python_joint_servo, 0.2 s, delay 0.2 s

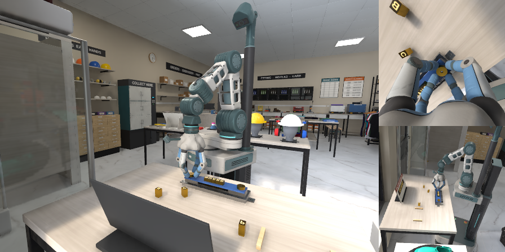R joints -87 85 1 138 0 41 166, 326 174 53, 0 0 -100, -96 -27 0, 29, tips 0 -24 157, 25 0 158, 0 25 157, -24 0 158. Torso joints 594. Base. Camera 765 706 324, -62 -77 -12, -78 63 1
arm.servo_j([-1.512, 1.478, 0.018, 2.409, 0.001, 0.713, 2.901])
arm.gripper.move(0.029)
arm.move_thumb(0.000, -0.024, 0.157)
arm.move_index(0.025, 0.000, 0.158)
arm.move_middle(0.000, 0.025, 0.157)
arm.move_ring(-0.024, 0.000, 0.158)
torso.move(0.594)
base.move(0.000, 0.000, 0.000)

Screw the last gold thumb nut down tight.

arm.servo_j([-1.495, 1.459, 0.008, 2.421, 0.001, 0.711, 2.572])
arm.gripper.move(0.033)
arm.move_thumb(0.000, -0.025, 0.157)
arm.move_index(0.026, 0.000, 0.158)
arm.move_middle(0.000, 0.026, 0.157)
arm.move_ring(-0.026, 0.000, 0.158)
